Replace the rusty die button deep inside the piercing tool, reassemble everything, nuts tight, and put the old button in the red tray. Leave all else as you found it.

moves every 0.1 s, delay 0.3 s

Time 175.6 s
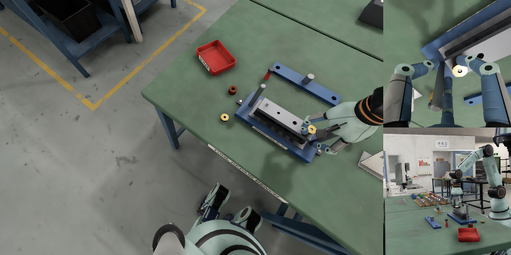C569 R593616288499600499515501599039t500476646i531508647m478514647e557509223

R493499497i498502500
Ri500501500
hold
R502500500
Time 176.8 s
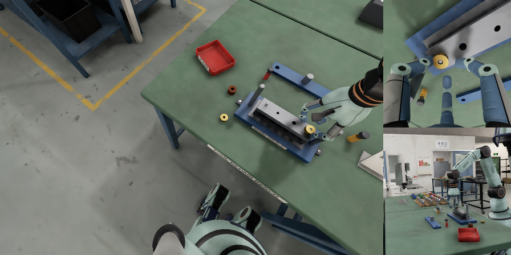C569 R590617296500600498515502599041t500464649i522512646m479512647e557511229

R533501501t500499500m504486498
R521499529m502493499
R496500535i489505499m500497500
R474501523i485505498
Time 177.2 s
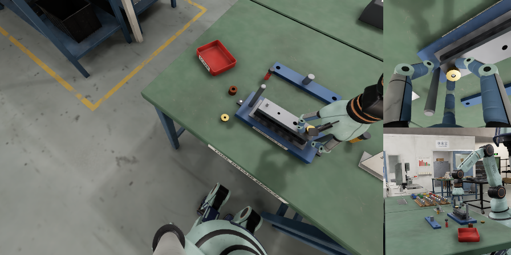C569 R590617286500600499515501599036t500476646i522512647m477518648e555508221

R466500495i496501499
R475501475t500513498
R506501469t500506499i501499500
R529501476t500501500m503494499
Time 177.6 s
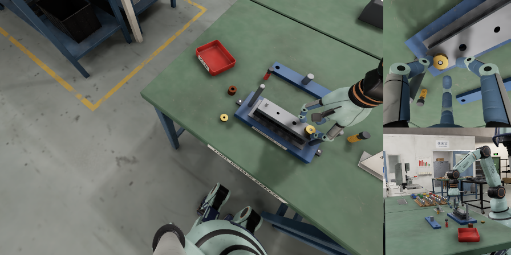C569 R590617296499600498514502599041t500464648i522513647m479512646e557511228

R532501502m502484498
R521500529
R497501535i492502499m500498500
R474501523i488501498
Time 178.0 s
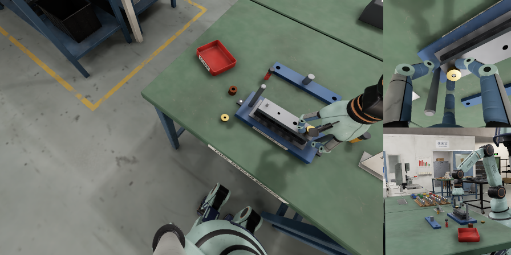C569 R592617287499600499515501599038t500476646i527511647m478516647e557509224

R466500494i496501499
R474501475t500513497i498502500
R505500469
R530501476t500501500m504493499
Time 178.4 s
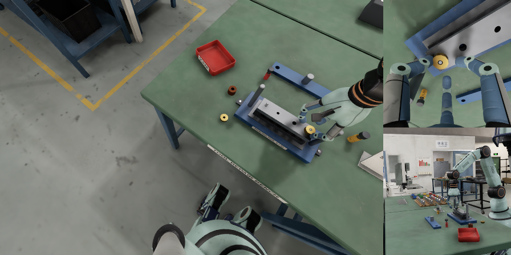C569 R590617296499600498515502599042t500464649i523511646m478512647e557511228

R533501502m505486497
R521500529m503493498
R497500536i492502499m500497499
R474501524i487502498m499499501
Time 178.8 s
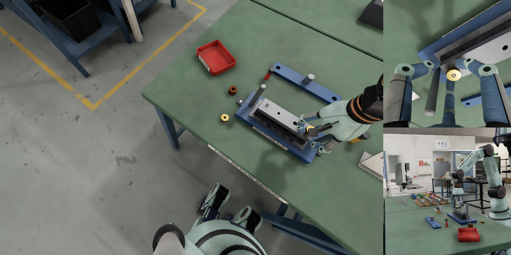C569 R590617286500600499515501599036t500476646i522512647m476518648e555508221

R465500495i495501499
R473500475t500513497i498502500
R505500469
R530501477t500501499m506492497
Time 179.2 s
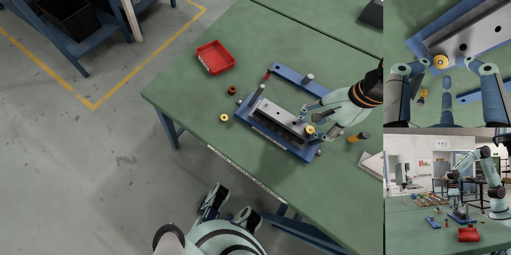C569 R590617296500600498514502599041t500464649i523511647m479512646e557511229

R533501502t500499500m505483497
R522500527m503493498
R502501522i490503498m500498500
R485500504500497499500i483509498
